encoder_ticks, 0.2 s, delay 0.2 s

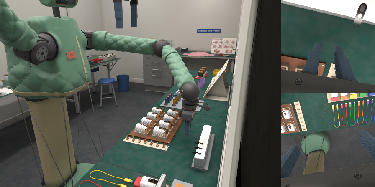R joints -19 132 31 105 129 -85 32, 676 -401 615, 0 0 -100, 0 -100 0, 110. L joints 85 10 -105 74 -91 73 -120, 856 -119 92, 0 0 -100, -8 -100 0, 25. Torso joints 739. Camera 958 -1064 624, -33 89 -33, 94 34 -3
1834,3545,2397,3247,3513,1084,2409,110,3013,2161,858,2885,1014,2884,683,25,739

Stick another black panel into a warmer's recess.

1834,3546,2397,3247,3513,1084,2410,110,3003,2090,873,2759,1029,2893,631,25,739
